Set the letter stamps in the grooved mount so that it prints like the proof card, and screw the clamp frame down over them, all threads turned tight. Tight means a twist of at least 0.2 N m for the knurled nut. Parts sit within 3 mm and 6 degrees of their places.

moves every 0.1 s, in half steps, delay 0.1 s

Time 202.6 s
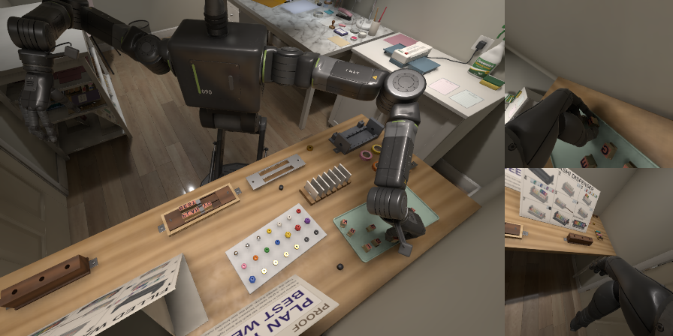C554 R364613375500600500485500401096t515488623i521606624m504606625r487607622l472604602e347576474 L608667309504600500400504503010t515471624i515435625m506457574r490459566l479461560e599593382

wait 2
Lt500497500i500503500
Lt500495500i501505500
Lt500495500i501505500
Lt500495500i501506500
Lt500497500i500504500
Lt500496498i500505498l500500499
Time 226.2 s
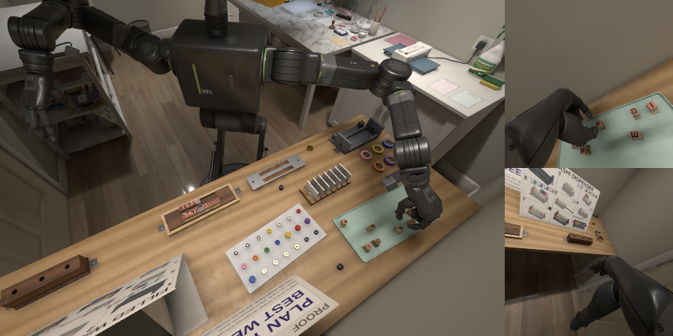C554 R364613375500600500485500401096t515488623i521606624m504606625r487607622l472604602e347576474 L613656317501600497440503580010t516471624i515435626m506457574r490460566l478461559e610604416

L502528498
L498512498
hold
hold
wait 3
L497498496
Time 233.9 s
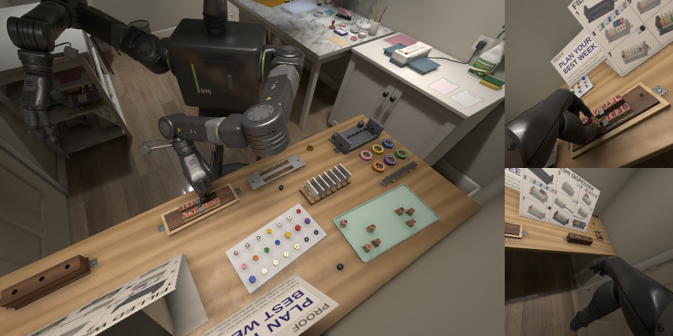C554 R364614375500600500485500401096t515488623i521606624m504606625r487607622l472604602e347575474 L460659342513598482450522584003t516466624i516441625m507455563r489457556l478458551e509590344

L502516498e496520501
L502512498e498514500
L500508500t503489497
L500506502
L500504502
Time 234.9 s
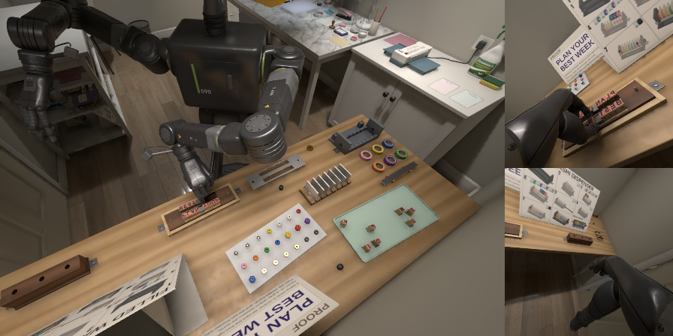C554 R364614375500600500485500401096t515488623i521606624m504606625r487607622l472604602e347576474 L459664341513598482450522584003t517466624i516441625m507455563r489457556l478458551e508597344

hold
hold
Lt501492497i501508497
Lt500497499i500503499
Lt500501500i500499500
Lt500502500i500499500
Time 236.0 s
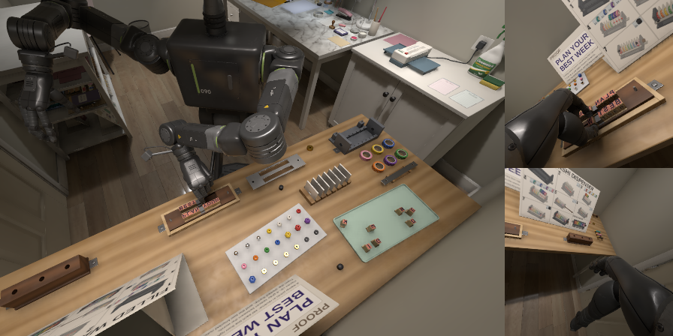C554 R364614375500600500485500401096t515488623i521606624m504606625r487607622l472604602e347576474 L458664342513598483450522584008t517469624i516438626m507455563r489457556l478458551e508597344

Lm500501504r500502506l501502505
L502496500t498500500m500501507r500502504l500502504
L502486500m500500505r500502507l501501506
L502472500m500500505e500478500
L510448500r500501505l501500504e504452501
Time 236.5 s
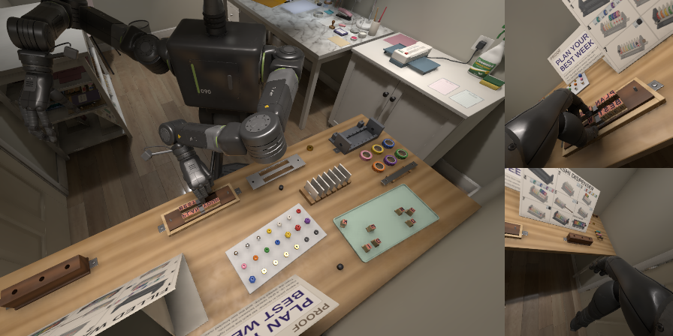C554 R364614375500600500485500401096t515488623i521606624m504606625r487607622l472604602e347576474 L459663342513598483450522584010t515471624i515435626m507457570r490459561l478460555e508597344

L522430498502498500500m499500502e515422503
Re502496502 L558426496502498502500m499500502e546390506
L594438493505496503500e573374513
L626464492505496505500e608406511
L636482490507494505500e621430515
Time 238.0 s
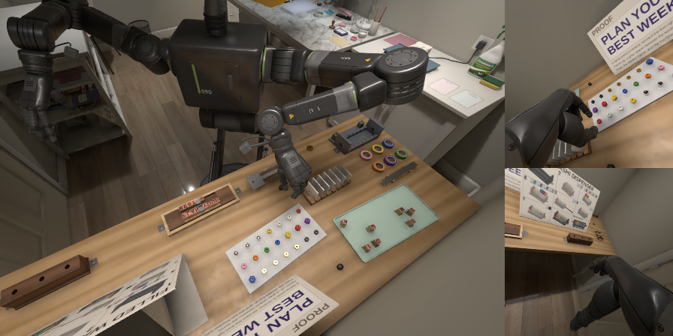C554 R364614375500600500485500401096t515488623i521606624m504606625r487607622l472604602e347576474 L529647337507599492442510581010t515471624i515435626m506457574r490460566l479461559e588575371

L638500489502496502500
L638500489502496502500
L636500490
L636500490502498500500
L636500490502498502500
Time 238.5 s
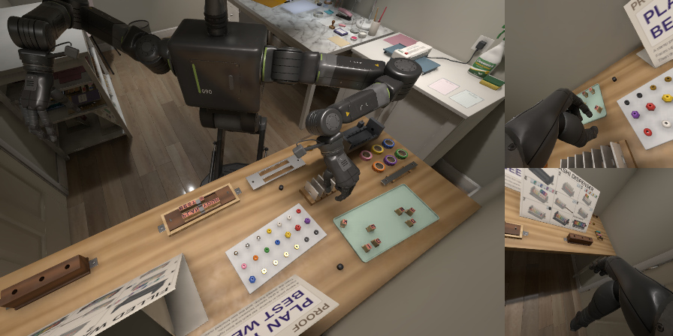C554 R364613375500600500485500401096t515488623i521606624m504606625r487607622l472604602e347576474 L564647335504600495440507579010t515471624i515435626m506457574r490460566l479461559e609599407

L634500488e499552587
L634500490e494544570
L634498490500498500500e493536554
L634500490e495522540
L632502489500498500500e494518525
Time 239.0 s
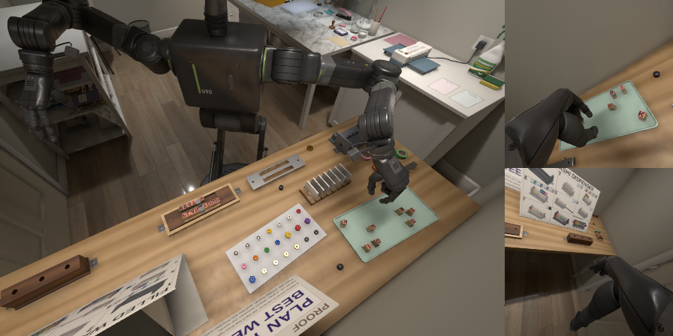C554 R364614375500600500485500401096t515488623i521606624m504606625r487607622l472604602e347576474 L597647334503600496439504579010t515471624i515435626m506457574r490460566l479461559e610611428

L630518489
L620534491
L594556493
L562562495e500504500
L528554495e500506498
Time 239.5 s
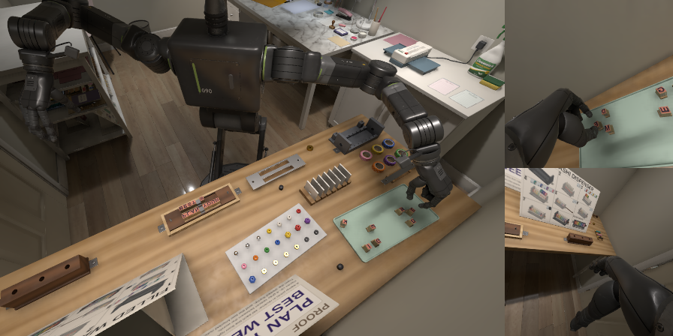C554 R364613375500600500485500401096t515488623i521606624m504606625r487607622l472604602e347576474 L624652332502600497438504578010t515471624i515435626m506457574r490460566l479461559e609612431

L508538497
L498516498500500500500
hold
L498500498
hold
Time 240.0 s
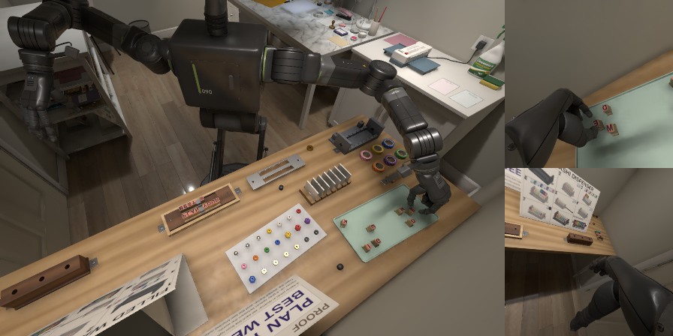C554 R364613375500600500485500401096t515488623i521606624m504606625r487607622l472604602e347576474 L630661332502600497438504578010t515471624i515435626m506457574r490460566l479461559e609613431

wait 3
L495498497
hold
L495500497
hold
hold
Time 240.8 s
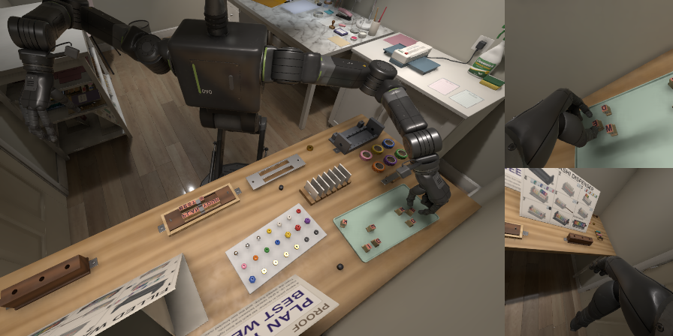C554 R364613375500600500485500401096t515488623i521606624m504606625r487607622l472604602e347576474 L630661331502600497438504578010t515471624i515435626m506457574r490460566l479461559e609613431

hold
L500510498500498498500
L500522500
L500526500502498500500
L500520500
L500510498
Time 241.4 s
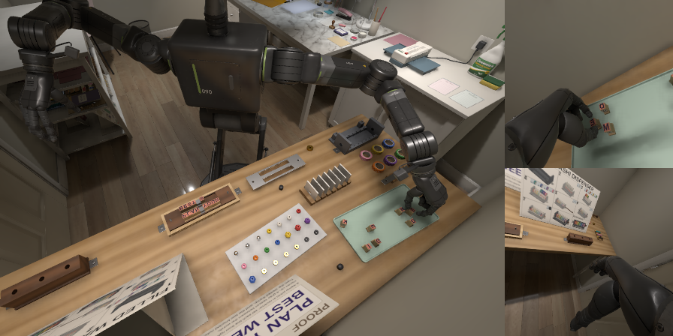C554 R364613375500600500485500401096t515488623i521606624m504606625r487607622l472604602e347576474 L630665332503600497437504578010t515471624i515435626m506457574r490460566l479461559e609612431

hold
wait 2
Lt500496501i500506500
hold
Lt500496500i500507500
Lt500494500i501507500
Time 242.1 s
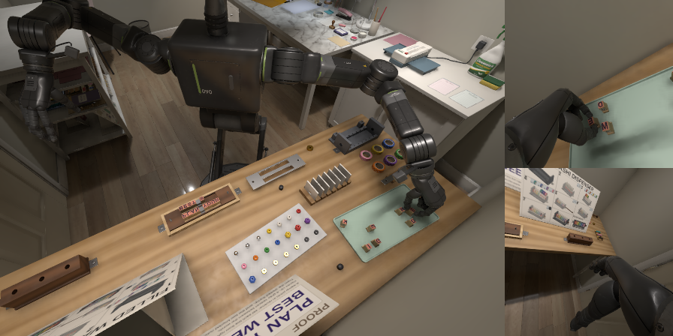C554 R364613375500600500485500401096t515488623i521606624m504606625r487607622l472604602e347576474 L630666332502600497437503578007t515469625i515438626m506457574r490460566l479461559e609612430

Lt500495498i501505498
L498500498t501490497i502509496m500500498r500499498l500500498
Lt501486495i502512494m501500497r500500497
Li502512496l501500497
L500492498t501488496m500500497r500500497
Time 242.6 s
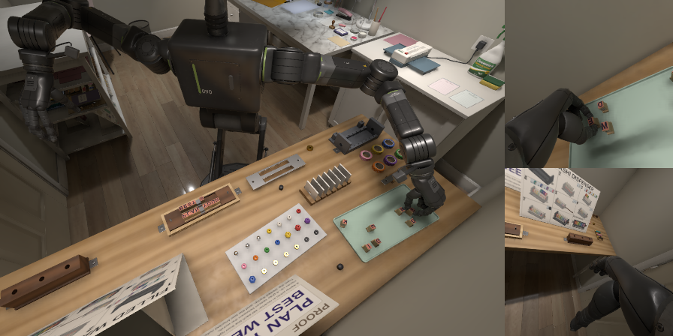C554 R364613375500600500485500401096t515488623i521606624m504606625r487607622l472604602e347576474 L630666332502600497437503578003t515467625i516442625m506457573r490460564l478460558e609612430

L500478498m500500497r500500497l501499498
L495456497m500500497l501500498
L489432496m500500497r500500497l500500498e499504504
L462418493498500498500e500502498
L425420487498502498500t502488497m500500497r500499497l500500498e501500492
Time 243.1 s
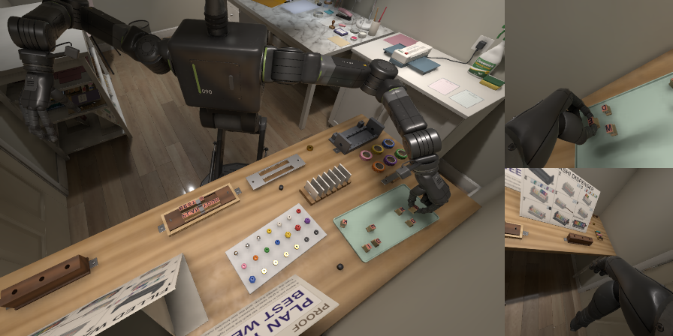C554 R364613375500600500485500401096t515488623i521606624m504606625r487607622l472604602e347576474 L629660331502600497437504578002t515466624i516441626m507456568r490460561l479460555e609612430

L390440485e503492483
L367464481498504498500m500500497r500499498l500499498e505482471
L359486485497504496500e506474464
L355498485e506472452
L356498489498504498500m500499498r500499499l500499499
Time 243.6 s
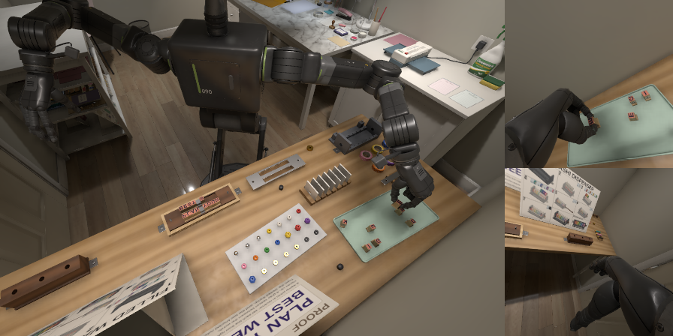C554 R364614375500600500485500401096t515488623i521606624m504606625r487607622l472604602e347576473 L605647328504600495439507579003t515466625i516441626m507456565r490459557l478459552e610609426

L356500491498504498500
L355500495498506498500
L357500497498504498500r500499499
L358500499498504498500
L356500501498504498500
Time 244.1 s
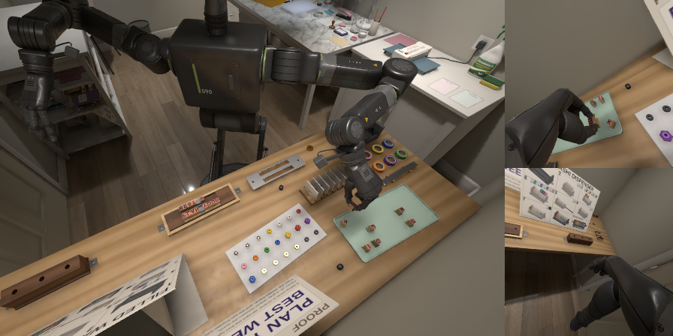C554 R364613375500600500485500401096t515488623i521606624m504606625r487607622l472604602e347576474 L570647327506599492442510580003t515466625i516441626m507455563r490458556l478458551e609598406

L357498505498504498500
L355500510498504498500
L358500511498504498500e398448360
L358500513498504498500e376448366
L358498515498504498500e362456378
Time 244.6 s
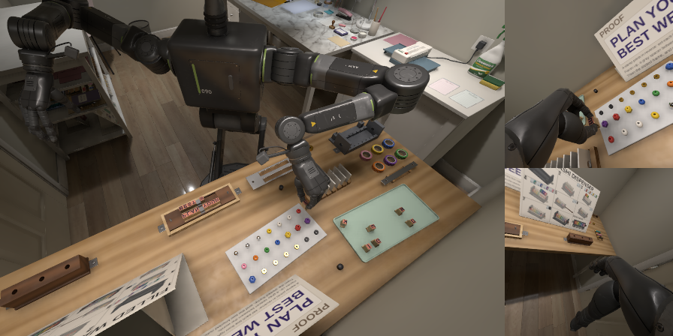C554 R364613375500600500485500401096t515488623i521606624m504606625r487607622l472604602e347576474 L536647328508599489444514582003t515466625i516441626m507455563r490458556l478458551e593585373

L357500519498504498500e353470392
L358500523498506498500e336456413
L358498525e328454433
L361498529496504499500e320444457
L362500533496504499500e321456477
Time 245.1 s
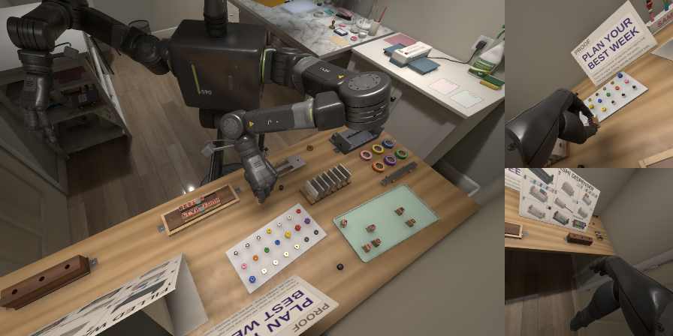C554 R364613375500600500484500401096t515488623i521606624m504606625r487607622l472604602e347576474 L502647333510599486448517584003t515466625i516441626m507455563r490458556l478458551e556574349

L364502535496506499500e327462496
L362502537t503488496e339488507
L380514534498504500500
L408530529e398550500
L444540518e443568490
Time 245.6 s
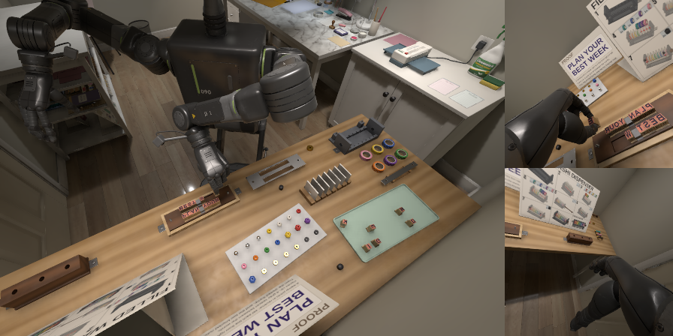C554 R363614375500600500484500401096t515488623i521606624m504606625r487607622l472604602e347576474 L470648341511598483450520584003t516466624i516441626m507455563r490458556l478458551e516569347

L477538506500502500500e477566488
L496526501e492544491
L502512500
L502502500
hold
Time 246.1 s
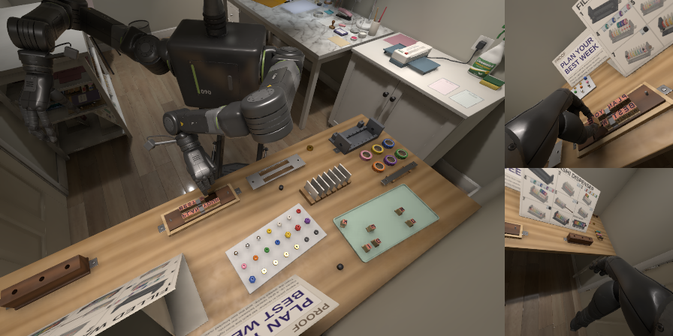C554 R364614375500600500485500401096t515488623i521606624m504606625r487607622l472604602e347576474 L462655343511598482451521585003t517466624i516441626m507455563r490458556l478458551e509581345

hold
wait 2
L504498499
L504498501
L504500501
Lt500489497
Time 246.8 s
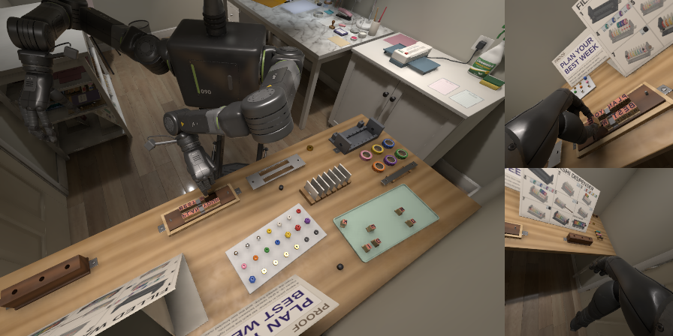C554 R364614375500600500485500401096t515488623i521606624m504606625r487607622l472604602e347576474 L462656343511598482452521585003t517466624i516441626m507455563r490458556l478458551e509581345

hold
hold
L502512500502500498500e497522496
L502524500501502496500e501542492
L504530499
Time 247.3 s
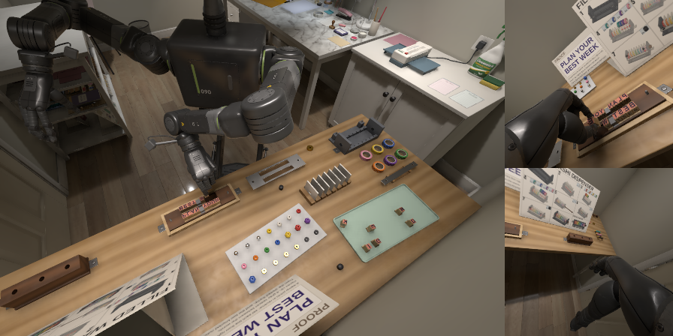C554 R364614375500600500485500401096t515488623i521606624m504606625r487607622l472604602e347576474 L463656344511598482452521585003t516466625i516441626m507455563r490458556l478458551e509582345

L504524497
L502516498
L500512500
L500508502e500516498
L502508502e502520498
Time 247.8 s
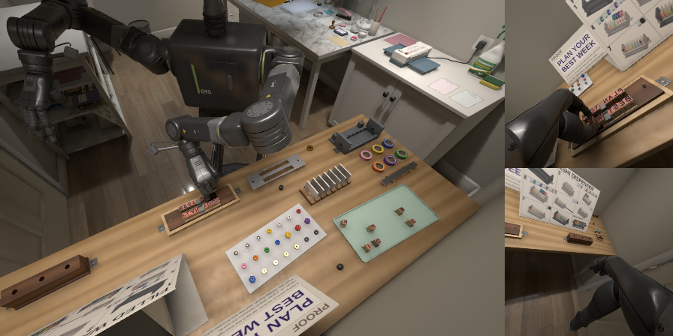C554 R364614375500600500485500401096t515488623i521606624m504606625r487607622l472604602e347576474 L463662343513598483453521585003t516466625i516442626m507455563r490458556l478458551e509588344

L500504500e502516498
L498504500
L496504501
L496504499e500518498
hold
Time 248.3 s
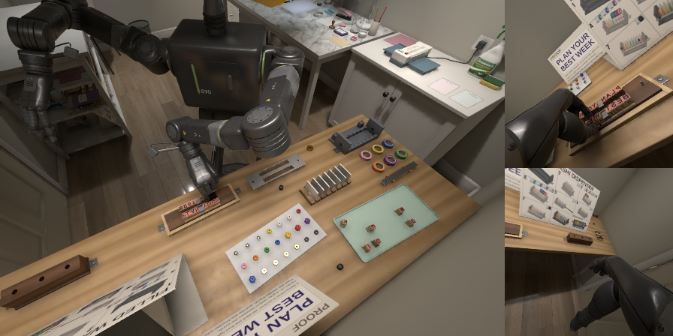C554 R364614375500600500485500401096t515488623i521606624m504606625r487607622l472604602e347576474 L462663344513598483453521585003t516466625i516441626m507455563r490458556l478458551e509591344

hold
hold
L502500500
hold
hold
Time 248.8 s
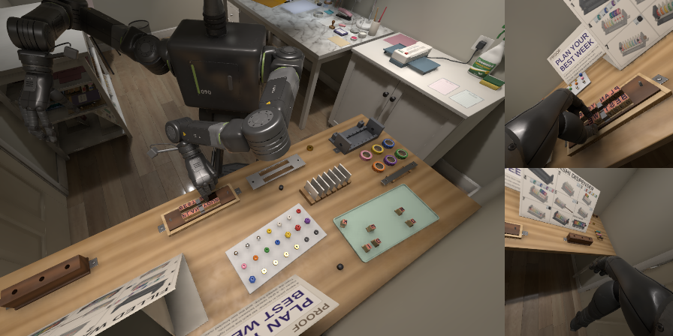C554 R364614375500600500485500401096t515488623i521606624m504606625r487607622l472604602e347576474 L462664344513598483453521586003t516466625i516441626m507455563r490458556l478458551e509593343

hold
hold
hold
L500500502t501494498i501506498
Lt499500500i500501500
Lt500501500i500499500
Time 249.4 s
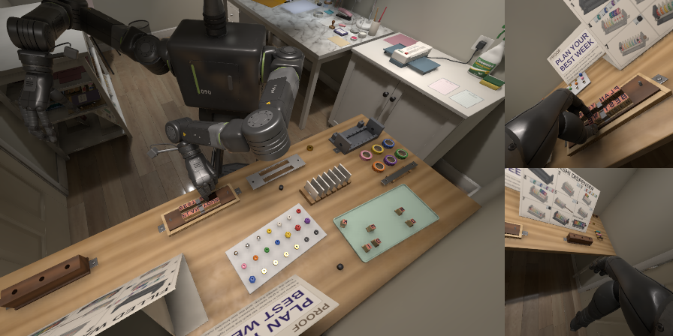C554 R364614375500600500485500401096t515488623i521606624m504606625r487607622l472604602e347576474 L462664344513598483453521585003t516466624i516441626m507455563r490458556l478458551e509593343

Lt500502500i500499500
Lt500503500i500498500
Lt500503500
L502498500t500503500i499496499m500501504r500500503l501502502
Lr500501504l501503503
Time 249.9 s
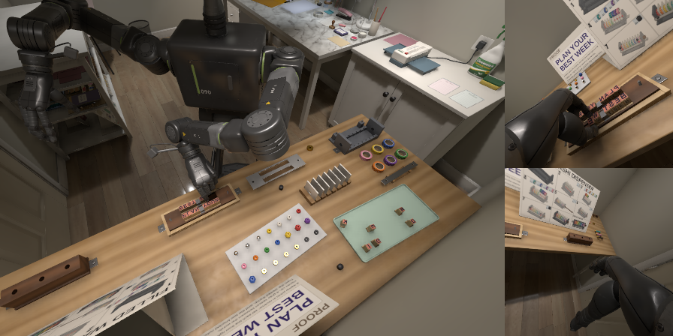C554 R364614375500600500485500401096t515488623i521606624m504606625r487607622l472604602e347576474 L462664344513598483453521586008t515470625i516438626m507455563r490458556l478458551e509594343

Lt500501500m500501508r500502507l501502505
hold
L502492500r500500504
L502480500i500501500m500499503r500500502l500500502
L506458499502502502500m500500502r500500502e512466500
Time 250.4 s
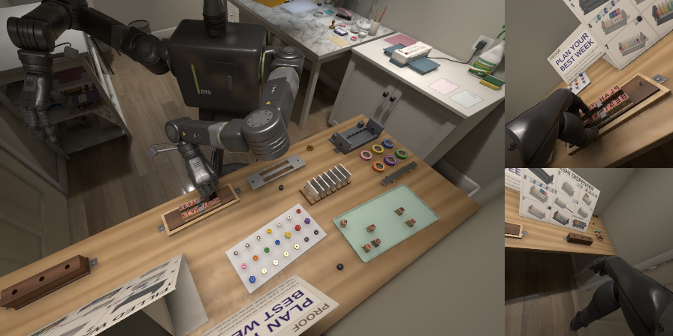C554 R364614375500600500485500401096t515488623i521606624m504606625r487607622l472604602e347576474 L462663344513598483453521585011t515471625i515434625m507457571r490459563l479461556e509593343

L514436498505504503500m500500502l500500502e528446499
L543426490511514504500m500500502r500500502l500500502e576432494
L580434482520528509500e643436495
L615452473526542512500e705450508
L633474470530550511500e736472533
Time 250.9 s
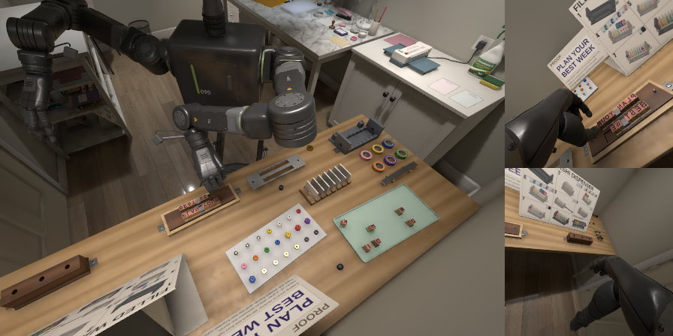C554 R363614375500600500485500401096t515488623i521606624m504606625r487607622l472604602e347577474 L471649342507599491463511592011t515471625i515435625m507456574r490459566l478461559e523582343

L637492469530552507500
L636496467527552503500
L633498470523552502500
L635498470520552500500
L635500472516552499500e639534632
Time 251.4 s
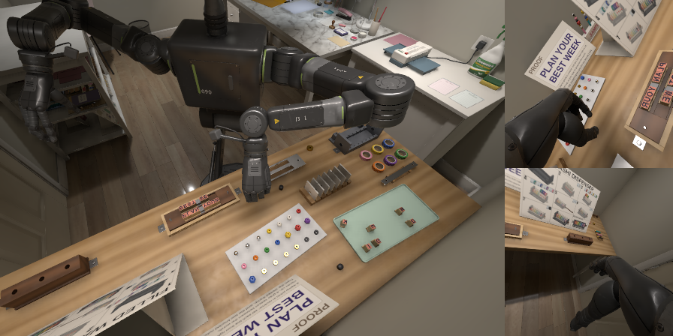C554 R364614375500600500485500401096t515488623i521606624m504606625r487607622l472604602e347576474 L503647336503599511505489599011t515471625i515435625m507456574r490459566l478461559e577581358

L637500469512554498500
L635500472508554499500
L635500472506554499500
L635498472502554500500
L633500472498554500500
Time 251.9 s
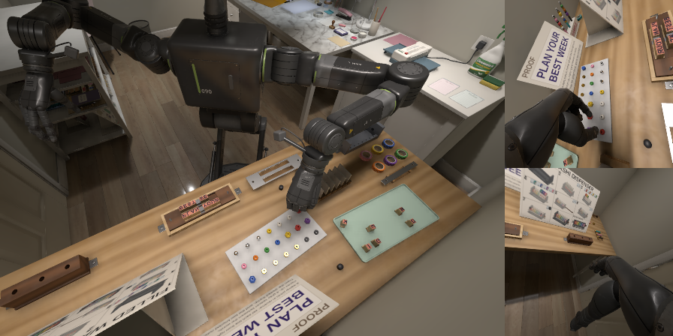C554 R364613375500600500485500401096t515488623i521606624m504606625r487607622l472604602e347576474 L535647329509598517546481587011t515471625i515435625m507456574r490459566l478461559e603591388

L633500472494554503500
L634500474493554505500
L634500474494556509500
L635500474492556512500
L634510474491554516500
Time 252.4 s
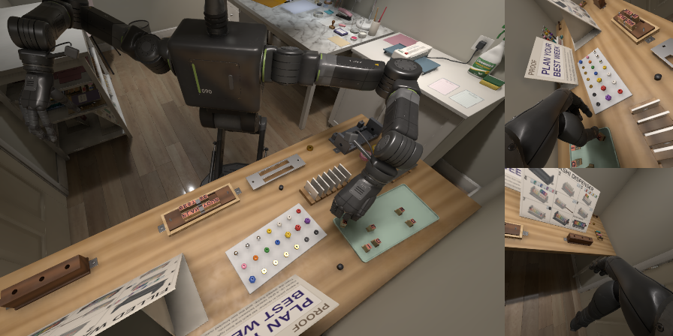C554 R364613375500600500485500401096t515488623i521606624m504606625r487607622l472604602e347576474 L567647323510599508579487560011t515471625i515435625m507456574r490459566l478461559e608596403

L629526473489552518500
L610546476491544518500
L578560482492532514500e485496448
L545558490496520509500e489498459
L521546494
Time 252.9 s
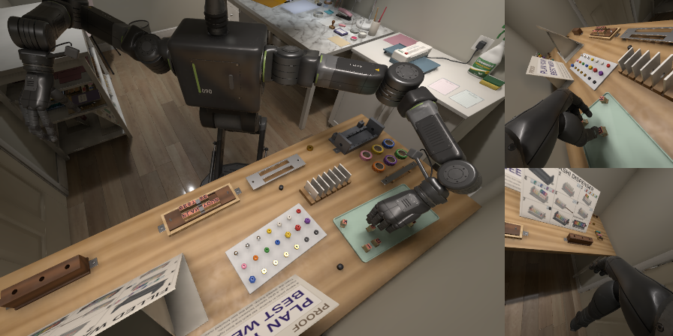C554 R364613375500600500484500401096t515488623i521606624m504606625r487607622l472604602e347576474 L592656318497600499596503529011t515471625i515435625m507456574r490459566l478461559e606597397

L506528497
hold
hold
hold
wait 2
L498498498
